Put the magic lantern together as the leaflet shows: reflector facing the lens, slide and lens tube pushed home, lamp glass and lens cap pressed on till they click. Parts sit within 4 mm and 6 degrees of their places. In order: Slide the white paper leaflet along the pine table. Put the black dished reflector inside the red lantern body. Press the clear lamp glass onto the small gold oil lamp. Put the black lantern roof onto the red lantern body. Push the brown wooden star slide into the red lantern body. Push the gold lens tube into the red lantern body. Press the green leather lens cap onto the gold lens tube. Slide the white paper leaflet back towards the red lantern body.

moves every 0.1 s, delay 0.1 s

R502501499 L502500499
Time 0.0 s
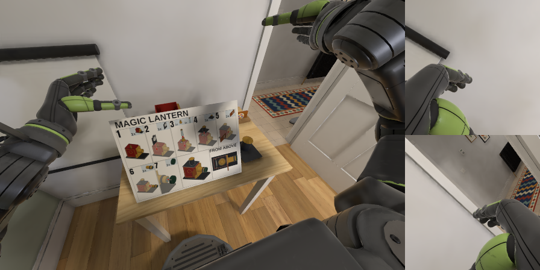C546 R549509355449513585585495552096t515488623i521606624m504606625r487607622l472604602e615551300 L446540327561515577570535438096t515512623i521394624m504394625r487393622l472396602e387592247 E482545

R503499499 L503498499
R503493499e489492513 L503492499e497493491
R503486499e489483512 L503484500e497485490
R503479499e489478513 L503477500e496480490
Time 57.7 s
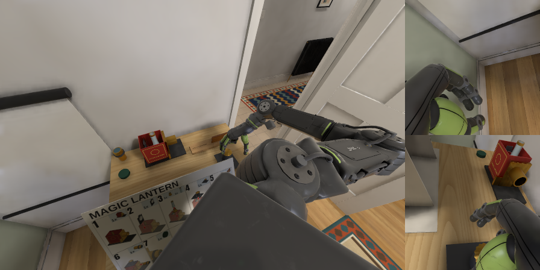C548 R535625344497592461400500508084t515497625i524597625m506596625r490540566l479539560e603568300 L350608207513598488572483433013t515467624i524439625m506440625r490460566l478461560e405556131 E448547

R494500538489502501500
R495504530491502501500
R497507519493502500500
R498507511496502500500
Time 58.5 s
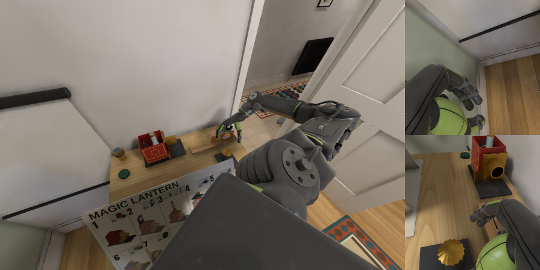C548 R533628359494584446401500512084t515497625i524597625m506596625r490540566l479539560e593566318 L350608207513598488572483433013t515467624i524439625m506440625r490460566l478461560e406556130 E448547

hold
hold
R500499496
R500499495
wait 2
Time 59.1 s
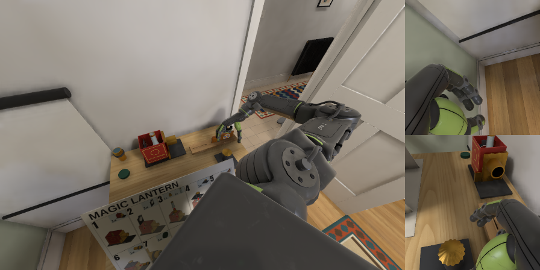C548 R533628359494584446401500512084t515497625i524597625m506596625r490540566l479539560e594566318 L350608207513598488572483433013t515467624i524439625m506440625r490460566l478461560e406556130 E448547

hold
R499509492499500501500t500504500i500495500m500495500
R499519488
R499523486500500501500t500504500i500496500m500495500e491505511
R499523486t500504500i500496500m500495500
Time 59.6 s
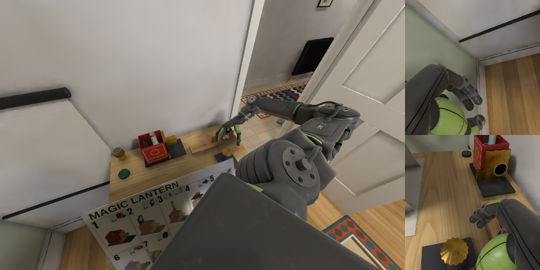C548 R532633356493584446401500512076t515501625i524592625m506592625r490540566l479539560e594567318 L350608207513598488572483433013t515467624i524439625m506440625r490460566l478461560e406556130 E448547

R499521486i500496500m500495500
R499518487t500503500i500496500m500495500
R499515488t500503500i500495500m500495500e490498514
R500513489t500503500i500495500m500495500e486486522
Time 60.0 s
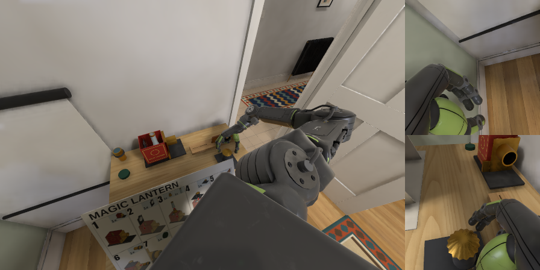C548 R532643352493584446401499512067t515505625i524588625m506586625r490540566l479539560e593568318 L350608207513598488572483433013t515467624i524439625m506440625r490460566l478461560e406556130 E448547

R500507492t500504500i500495500m500495500e487486520
Ri500495500m500495500
Rt500504500i500495500m500495500
Rt500504500i500495500m500495500
